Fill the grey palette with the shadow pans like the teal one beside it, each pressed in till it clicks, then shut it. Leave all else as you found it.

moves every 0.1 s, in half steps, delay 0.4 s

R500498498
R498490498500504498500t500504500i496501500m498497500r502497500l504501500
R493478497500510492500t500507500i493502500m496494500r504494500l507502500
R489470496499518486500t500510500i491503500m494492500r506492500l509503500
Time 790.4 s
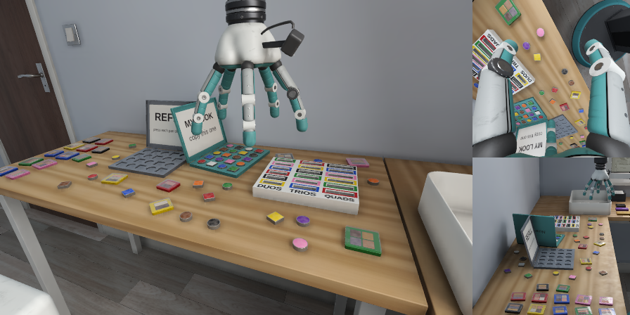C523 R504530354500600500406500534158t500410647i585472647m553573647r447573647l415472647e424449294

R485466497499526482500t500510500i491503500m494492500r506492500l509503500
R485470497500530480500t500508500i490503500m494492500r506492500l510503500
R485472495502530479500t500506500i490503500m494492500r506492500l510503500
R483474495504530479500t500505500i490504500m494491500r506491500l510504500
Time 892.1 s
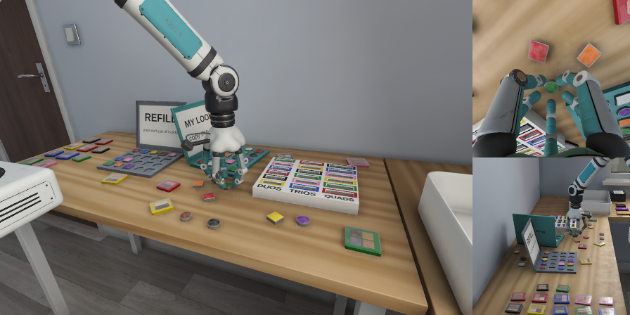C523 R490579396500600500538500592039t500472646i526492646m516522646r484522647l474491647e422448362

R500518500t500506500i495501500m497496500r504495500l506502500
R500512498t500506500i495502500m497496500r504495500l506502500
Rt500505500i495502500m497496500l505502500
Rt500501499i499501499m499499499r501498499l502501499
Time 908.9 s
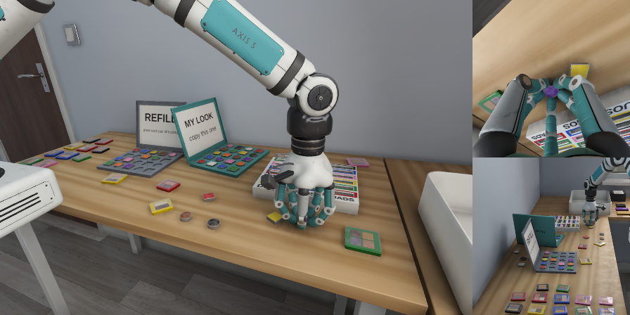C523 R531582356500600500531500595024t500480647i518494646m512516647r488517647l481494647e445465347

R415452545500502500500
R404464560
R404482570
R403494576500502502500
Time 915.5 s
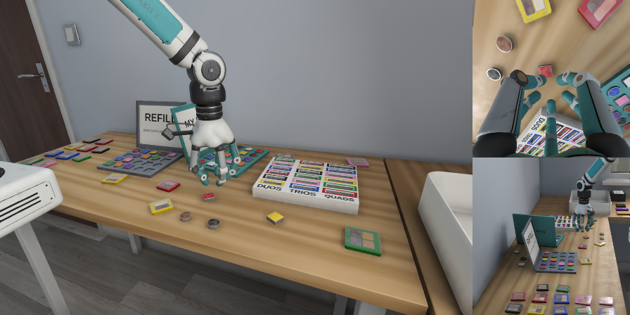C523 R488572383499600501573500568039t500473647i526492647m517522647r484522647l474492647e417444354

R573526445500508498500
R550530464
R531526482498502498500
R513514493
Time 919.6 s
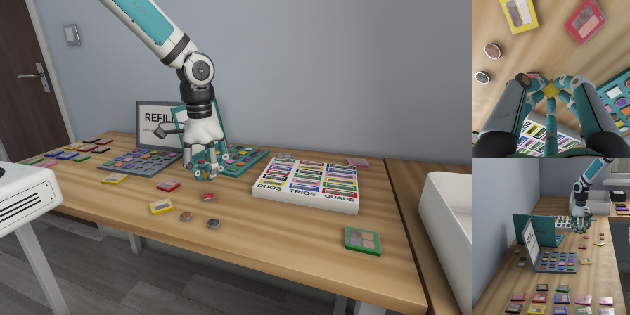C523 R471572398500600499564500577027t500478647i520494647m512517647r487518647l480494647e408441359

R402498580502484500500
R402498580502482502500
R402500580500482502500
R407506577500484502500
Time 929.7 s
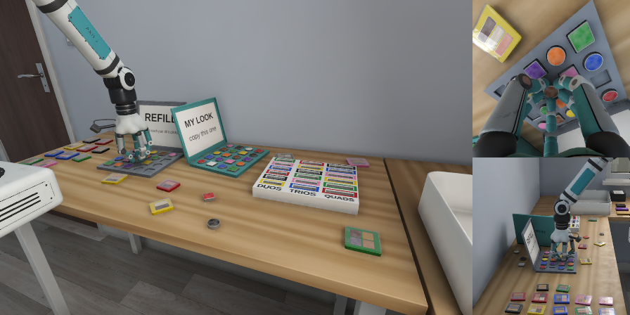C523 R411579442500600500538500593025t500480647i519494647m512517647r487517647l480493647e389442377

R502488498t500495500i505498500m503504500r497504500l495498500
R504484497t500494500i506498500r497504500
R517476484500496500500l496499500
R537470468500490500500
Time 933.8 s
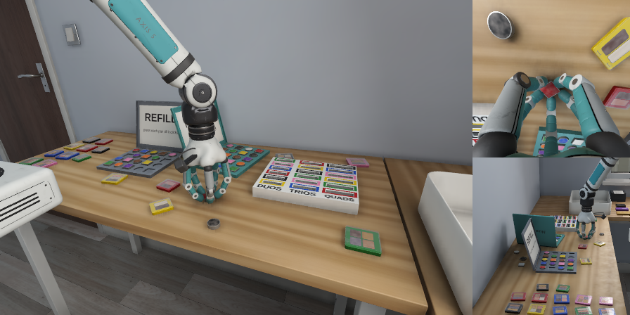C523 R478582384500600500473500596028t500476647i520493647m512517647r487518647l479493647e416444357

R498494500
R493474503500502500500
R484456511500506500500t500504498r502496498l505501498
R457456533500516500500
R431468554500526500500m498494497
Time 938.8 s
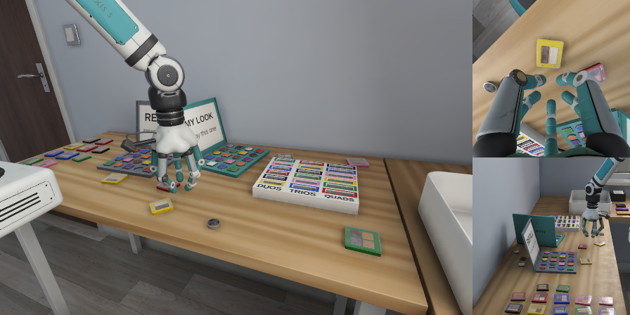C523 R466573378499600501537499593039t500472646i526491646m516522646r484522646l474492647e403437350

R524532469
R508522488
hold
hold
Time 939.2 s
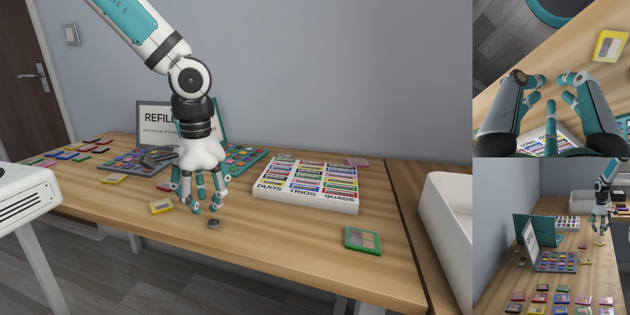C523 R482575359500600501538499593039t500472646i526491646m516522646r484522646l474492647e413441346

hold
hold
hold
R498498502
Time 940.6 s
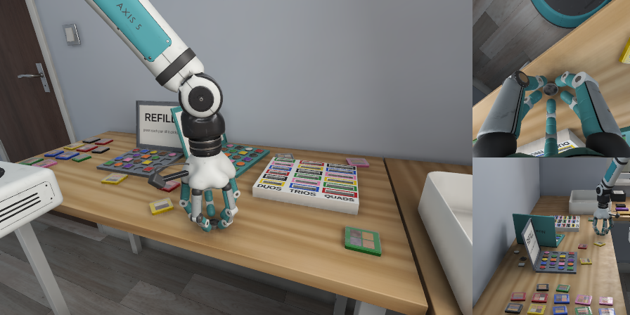C523 R484582357500600500538500593032t500476646i523493647m514520646r485520646l478493647e417443346

Rt500499500i500499500m500501500r502496500l500500499
Rt500503498i496501498m497497498r502497498l505502498
Rt500505497i493502496m496494496r504495496l508503496
R498504498m496495497r503496497
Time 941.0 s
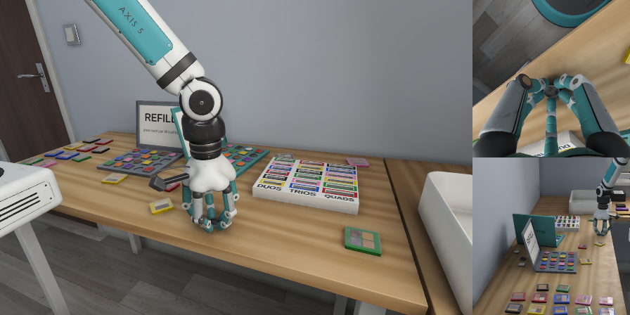C523 R484582357500600500538500593025t500480647i519494647m512517647r487517647l480494647e418443347

R496494501i494502497l507502497
R493472505
R485452515
R459452543
R434466570
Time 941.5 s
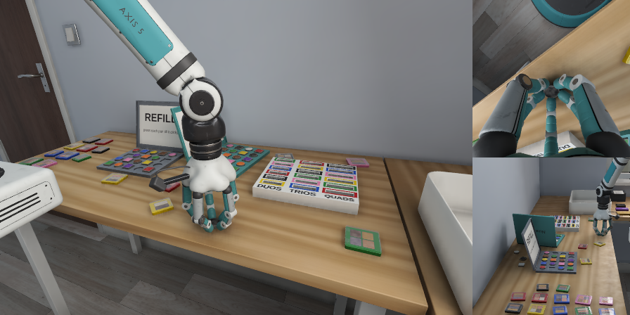C523 R484582357500600500538500593024t500481646i519494646m512517646r488517646l481494646e417443347

R417484587
R412494593
R413500595
R413500595
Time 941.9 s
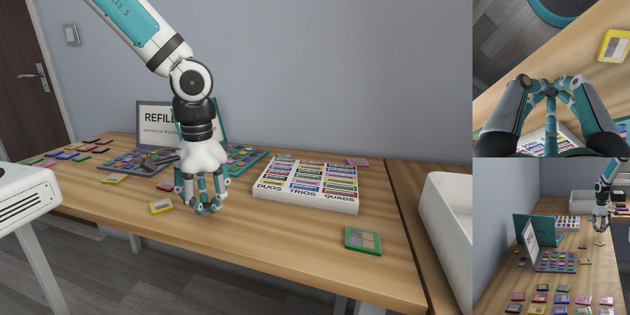C523 R476574366500600500538500593024t500481646i519494646m512517646r488517646l481494646e406438348

R413500595
R413500595
R413500595
R413500595
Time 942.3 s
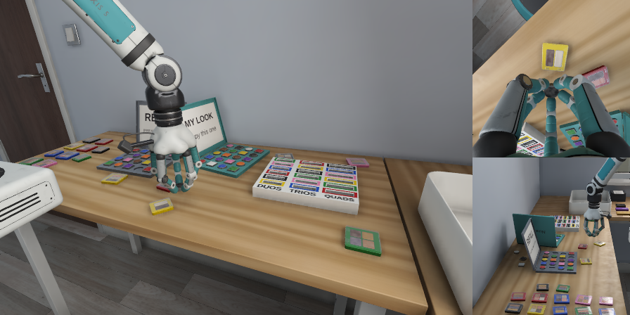C523 R457573386501600499538500593024t500481646i519494646m512517646r488517646l481494646e397436352

R413500595m498494497r504496497
R414500592
R418506589
R424512582
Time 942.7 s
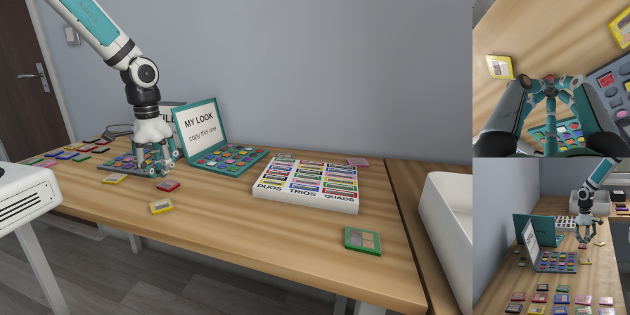C523 R438573406501600499538500593024t500481646i519494646m512517646r488517646l481494646e391435356

R448524557
R473530530
R492522512m496495497r503496498l507501497
hold
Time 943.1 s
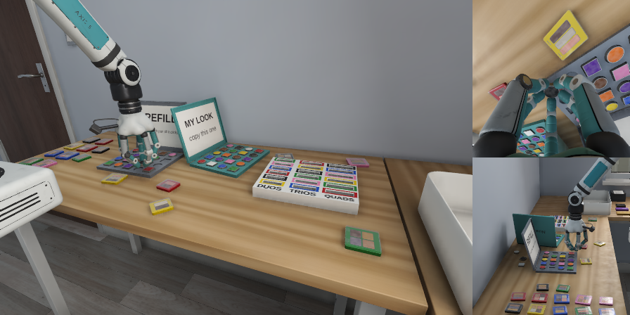C523 R421574425501600499538500593024t500481646i519494646m513516646r488517646l481494646e389437364

hold
hold
R500498498
hold
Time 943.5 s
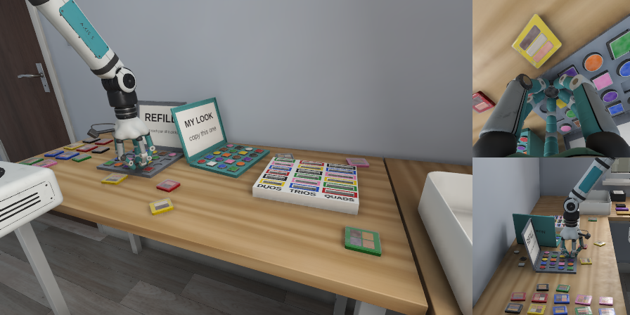C523 R417579429500600500537500593024t500481646i519494646m512516646r488517646l481494646e390439369

R501498496
hold
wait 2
R502502498t500502499i497500499m498497499r502498499l503501499
R501504496t500499500i499500500m500499500r500499500l501500500
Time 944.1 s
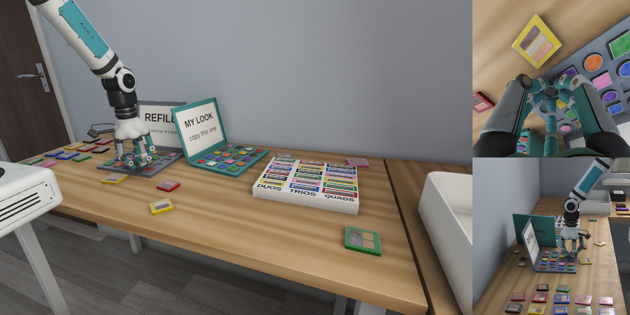C523 R417579429500600500537500593024t500481646i519494646m512516646r488517646l481494646e390439369

R501504496i501500500m500501500r500501500l499500500
Rm500501500r499501500
R500496498t500499500i501500500m501501500
R500492498i501500500r499501500l499499500
R500488498t500497500i503499500m502502500r498502500l497499500
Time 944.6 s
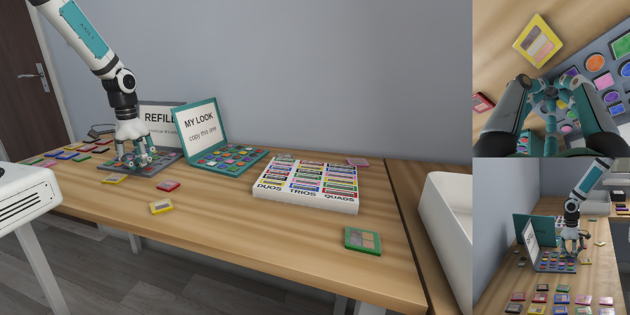C523 R417580429500600500538500593026t500479647i520494647m513517647r488517646l481494647e390439369

R502486498r499502500
R502482498t500497500m501501500l497499500
R500482498i501499500m500501500
R500488498r499500500
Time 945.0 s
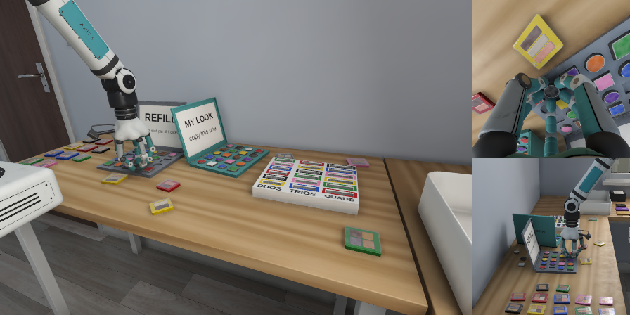C523 R417579428500600500538500593029t500478647i521494647m514518647r487519646l480493647e390438368

hold
hold
hold
hold
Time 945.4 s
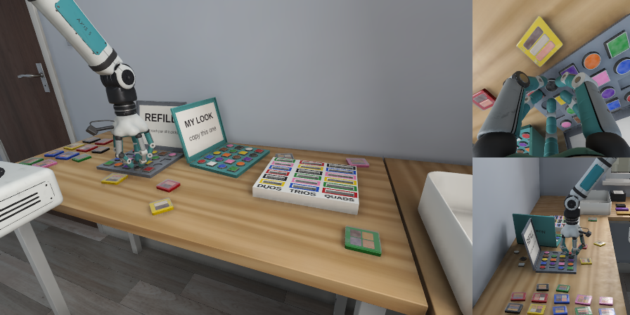C523 R417576428500600500537500593033t500475647i523493647m515520647r486520646l476492647e389437366

Rt500504500i497501500m498497500r502498500l504501500
R500500500t500507500i494502500m496494500r504495500l507502500
R500502500t500510500i491503500m494492500r506493500l510503500
Rt500505500m497495500r506492500l506502500
Rt500505500i495502500m497495500r503496500l506502500
R502500498m498498499r502497499l503501499
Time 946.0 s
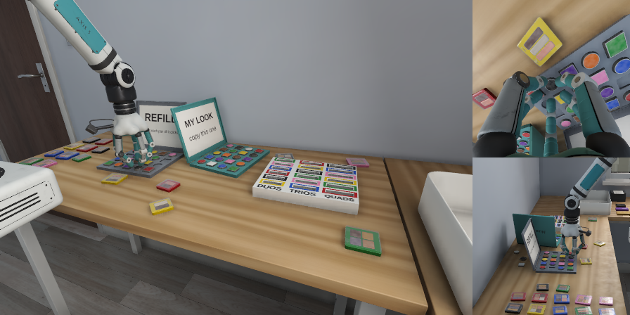C523 R417576429500600500538500593028t500478647i521493647m513518647r487518646l479493647e389438366

R500502500t500508496i489503494m493490494r506492494l512504493
R500502500t500501500i498500500m499498500r501499500l502501500
Rt500504498i494502497m497496497r503496498l505502497
R502502498t500502500i498501499m499499499r501499500l503501499
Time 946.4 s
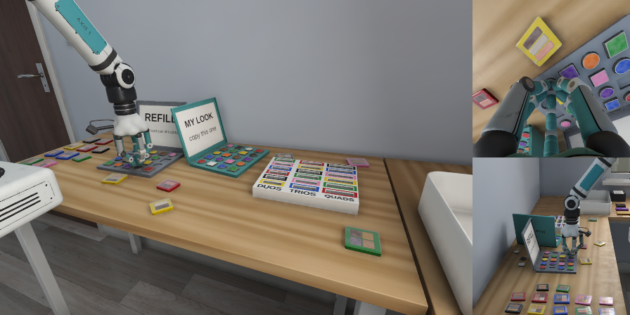C523 R417576429500600500537500593013t500486647i514496647m509512647r491512647l486495647e389438367

R502508498t500500501i500500501m500500501r499501501l499500501
R500516498t500501500i499501500m499499500r500499500l501500500
R500528498t500499500i500500501m500500501r500500501l500500501
R500536498t500500499
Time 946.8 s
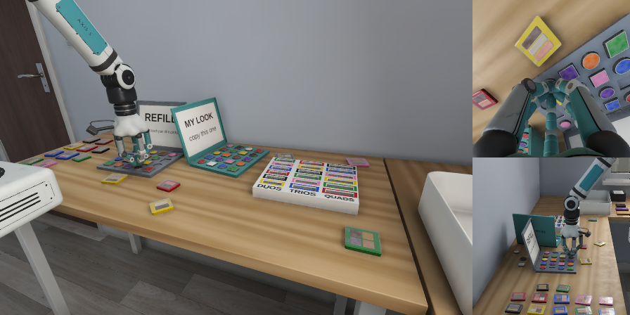C523 R417577429500600500537500593007t500488646i511496646m507509645r493510645l490497646e389438367

R500536498
Rt500500501
Rt500500501i499501500m499500500r501499500l501501500
Rt500503498i494502497m496495497r504495497l506502497
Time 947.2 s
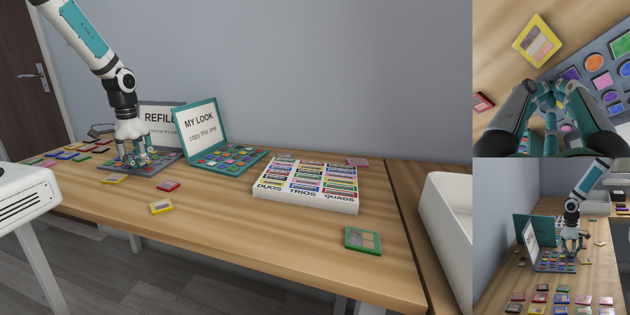C523 R417579429500600500537499593008t500487646i512496646m507509646r493510646l489496646e390439370

R500532498t500507496i490504494m494491494r507491494l510503494
R500510498
R507486495t500509496i488505493m492490493r508490493l512504493
R537480483t500510495i485505491m491487491r509487491l515505491
R566484471i486505491m491488491r509488491l514505491
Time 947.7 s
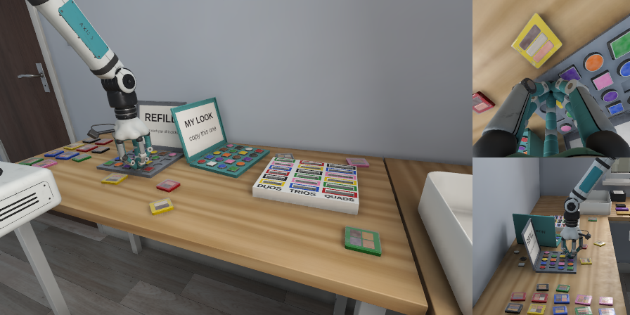C523 R417579429500600500538500593005t500488645i510496645m506508645r494508645l490496645e390439370

R552502476t500498501i503500501m502503501r499502501l497499501
R520514490
R502526498i502500501m501502501r499502501l498500501
R498534498
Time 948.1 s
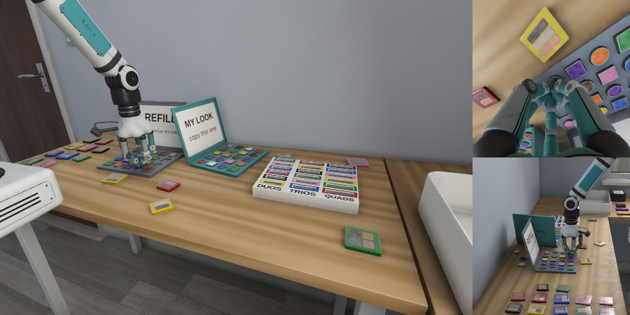C523 R424577426500600500538500593003t500490645i509497645m505507645r494507645l491497645e391438367

R498532498
R498528498t500502499i497501498m498497498r502497498l503501498
R498508498t500506497i491503495m495493495r505492495l509503495
R498486498t500510494i486504491m491488491r509488491l514505491
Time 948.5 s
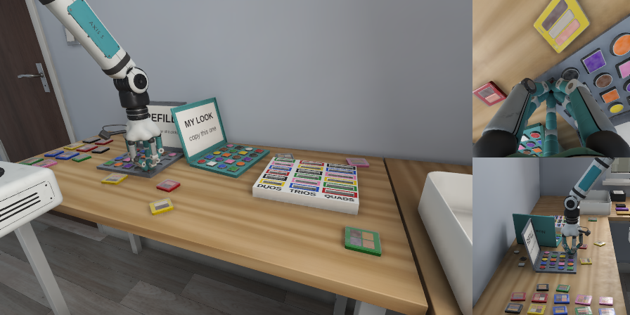C523 R427579425500600500538500593008t500487646i512496646m507510646r493510646l489496646e394439369

R495470507t500512493i483505489m490485489r511485489l517506489
R492466520m490487490
R481480547i485505490r509487490l515505490
R472494567i486505491m491488491l514505491
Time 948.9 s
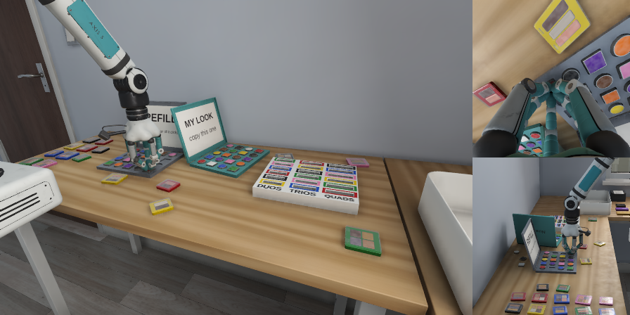C523 R427579425500600500538500593004t500489645i509497645m506508645r494508645l491497645e393439368

R477510558t500509495i487505491m492489491r509488491l513505491
R486518531i487504492r508489491
R494520511t500506496i491503494m494492494r506492494l509503494
R498518502t500499500i500501500m500499500r502499500l500501500
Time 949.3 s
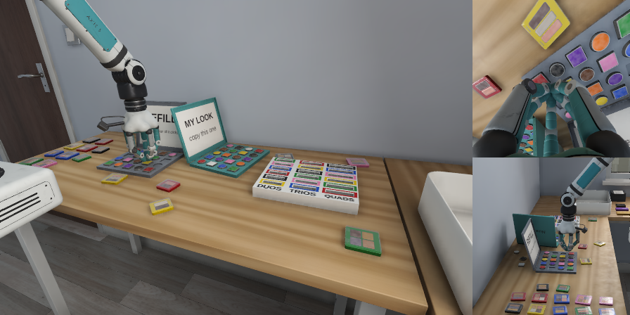C523 R423574434500600500537500593003t500490645i509497644m505507644r495507645l492497644e391439370

R502528498
R502534498t500501500i500501499m500499499r502498499l500501499
R501530496t500503498i496502497m498496497r504496497l504502497
R501526496t500508496i489504493m493491493r508490493l511504493
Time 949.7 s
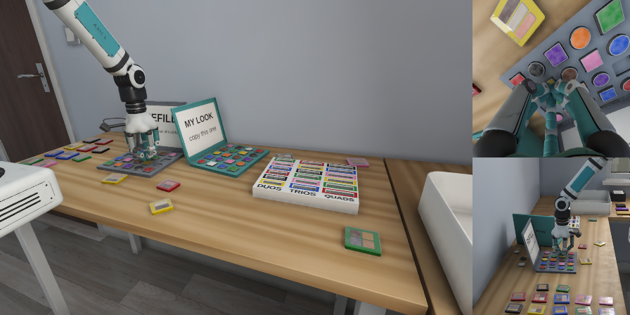C523 R421578439500600500538500593005t500489645i510497645m506508645r494508645l491497645e392442375

R501506496t500514492i481507487m488484487r512484487l518507487
R499484496t500518489i476509481m485479481r515479481l524509481
R500480498t500518488i476508481m484479481l524508481
Rt500516490i478508483m485481483r513481482l522507483
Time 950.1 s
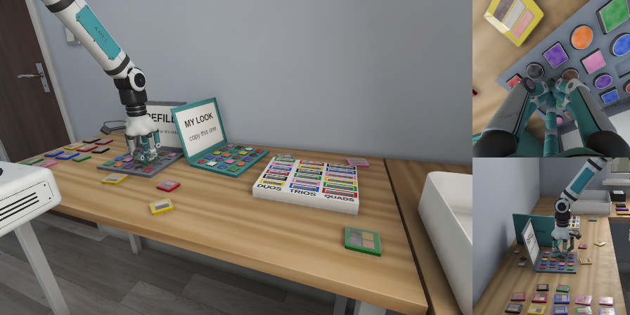C523 R421580439500600500538500593005t500489644i510496644m507508644r495508645l491496644e393442376

R502496498t500515491i479507485m487483485r513482484l520507485
Rt500514491i481507486m487484485r512483485l519507486
Rt500513492i482506487m488485487r511484486l518506487
Rt500512493i483506489m489486489r510486488l517506489
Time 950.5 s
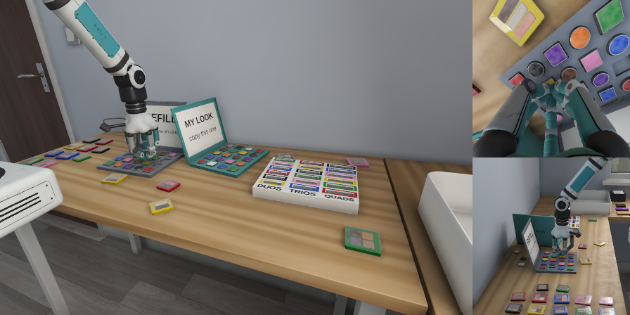C523 R421577439500600500538500593001t500491644i508497644m506507644r495507644l492497644e392441374

R481498506t500508495i488504492m493490492r508489492l512504492
R445496521t500502499i497502498m498497498r503497498l503502498
R437500522t500499500i501501500m501499500r502499500l499500500
R463508511
R492522502l500501499
R502534498l501501499
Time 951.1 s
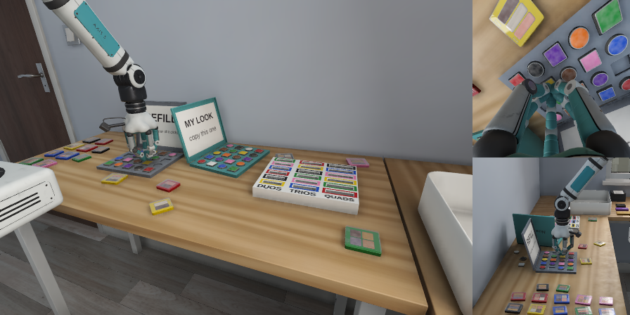C523 R418577440500600500538500593003t500490645i509497644m506508645r495507645l492497644e390441375

R501532496
Rt500507497i492504495m494493495r506493495l509503495
R501518496t500513493i483506489m489486489r511486489l517506489
R501494496t500517490i477508483m485481483r514481483l522508483
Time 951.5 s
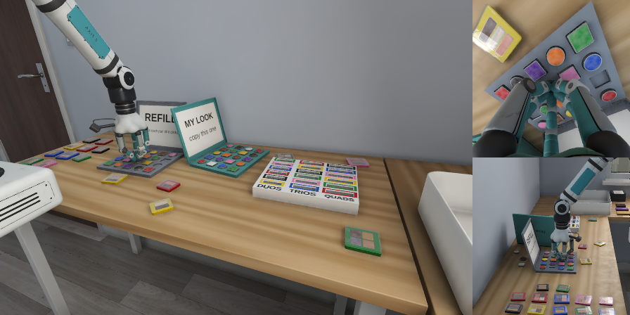C523 R411579443500600500538500593006t500488645i511496645m508508645r495508646l489496645e389442378

R493480477
R478480441t500514491i481507486m487483485r512483485l519507486
R475492436t500512492i482506487m488484486r510485486l518506487
R486506462t500512493i483506488m488485488r509485488l517505489
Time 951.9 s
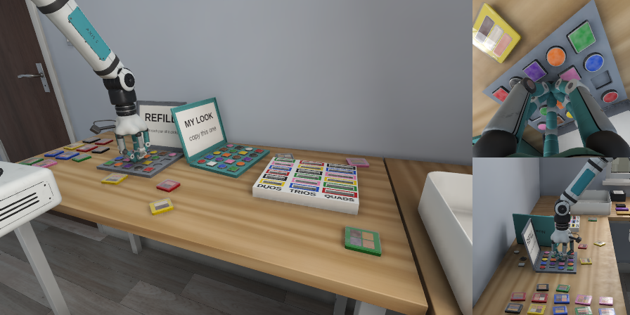C523 R411579443500600500537500593002t500490644i509497644m507507644r496507644l491497644e389442377

R498520492t500511493i483506489m488486488r509486488l516505489
R500534500t500511494i484506490m489486489r509487489
R500530500t500511494i485505490m489487490r508487490l515505490
R502528500t500509495i486505491m490488491r507489491l514505491
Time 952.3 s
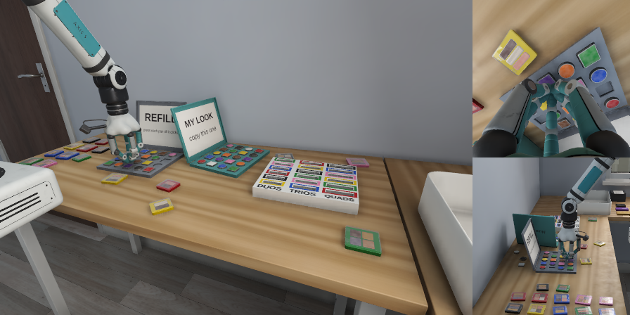C523 R407577433500600500538500593002t500491644i509497644m507507644r496507644l492497644e386438369

R502516500r508488491
R502492500
R481480508
R445480521
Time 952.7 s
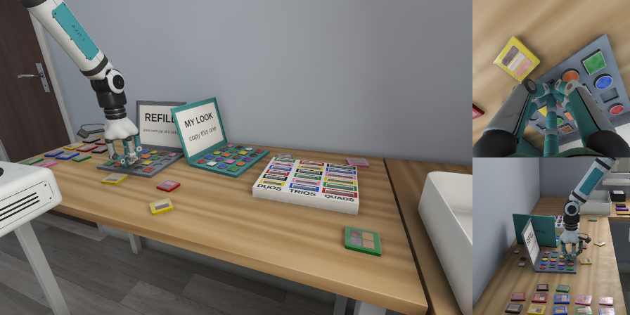C523 R407580433500600500537500593002t500491644i508497644m506507644r496507644l491497644e387439371

R437492522t500509495i487505492m491489491r507489492l513504492
R466508513t500508495i488504492m491490492r506490492l512504492
R493520503t500508496i489504493m492490493r506491493l511504493
R502532498t500498502i503499502m501502502r497503502l497499502
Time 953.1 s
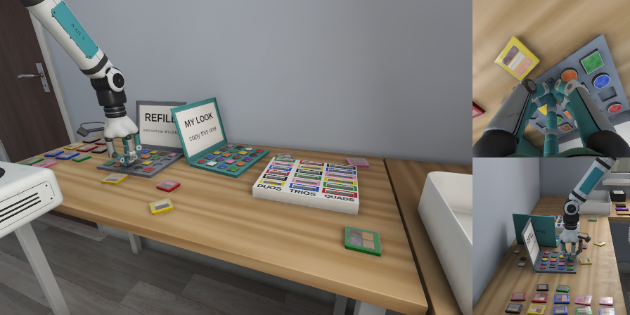C523 R404577434500600500538500593003t500490645i509497645m507508645r496507645l491497644e385438370

R502530498
R504530497t500499501i499500500m499500500r500499500l501500500
Rt500502499i495502497m496496497r503495497l506501497
Rt500505497i491503495m494493495r505492495l509502495
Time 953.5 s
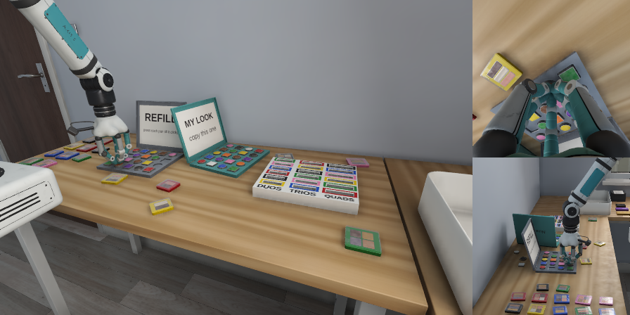C523 R397579437500600500538500593003t500490645i509497645m507508645r495507645l491497645e384439373

Ri490503494m493492494r506491494l510503494
R501516496t500508496i487505492m491489492r508488492l513504492
R501492496t500510494i485505490m490487490r509487490l515505490
R483480505t500511494i484506489m489486489r510486489l516505489
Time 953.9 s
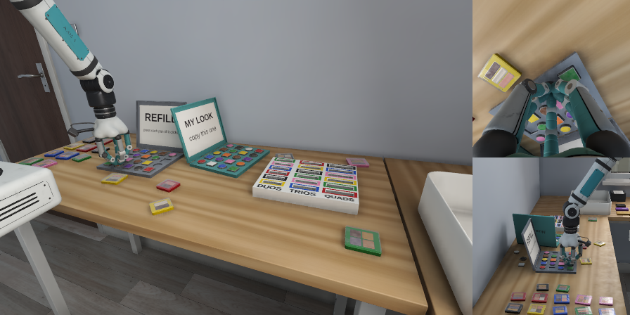C523 R397579437500600500538500593003t500490644i509497645m507508645r495508645l490497645e384439373

R447480521t500510494i485505490m490487490r509487490l515505490
R439494522t500509495i486505491m490488491r508488491l514505491
R466508513i487505492m491489492r508489492l513504492
R492520502t500508495i488504492r507489492l512504493
R502532498t500498502i503499502m501502502r497503502l497499502
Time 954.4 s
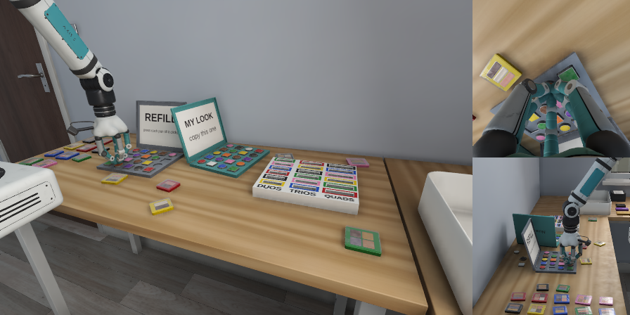C523 R395577438500600500538500593002t500490645i509497644m506507645r496507644l491497644e382439372

R502532498
Rt500497501i502500501m500502501r499501501l498499501
R504518497t500501499i497501498m497498498r502497498l504501498
R503494495t500504498i492503496m495494496r505493496l508502496
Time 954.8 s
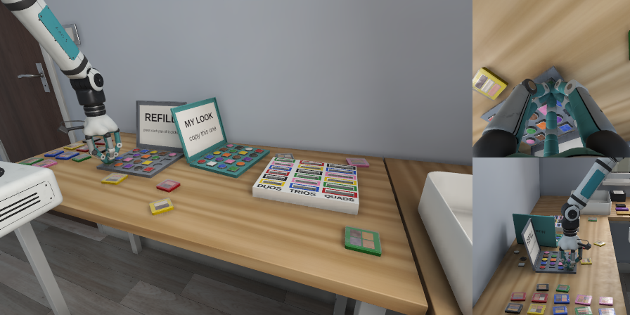C523 R388579441500600500537500593002t500490645i509497645m506507645r495507645l491497645e380440375

R511482516t500508496i487505492m491490492r508489492l513504492
R525480554t500511494i484506490m489486490r510486490l516505490
R528492560t500510495i486505491m490488491r508488491l514505491
R516508531t500498502i503500502m501502502r498503502l498500502
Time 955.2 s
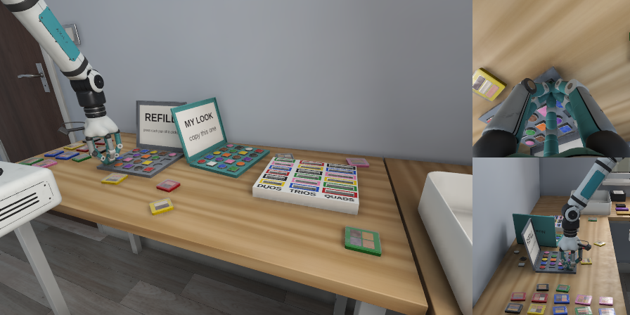C523 R388579441500600500537500593004t500489645i510496645m507508645r495508645l490497645e380440374

R503520507
R500532498i502500501r498502501
R499536496m500501500
hold
